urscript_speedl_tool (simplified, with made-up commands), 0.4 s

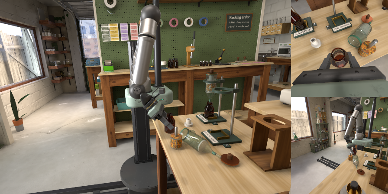R 104 339 703, 68 72 -14, -21 0 -98, 50. Base. Camera 394, -1 27 96, 100 5 0

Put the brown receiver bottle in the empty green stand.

speedl(in_tool([0.195, -0.024, 0.074, 0.00, 0.00, 0.00]), a=5)
rq_move(161)
set_base([0.000, 0.000, 0.000])
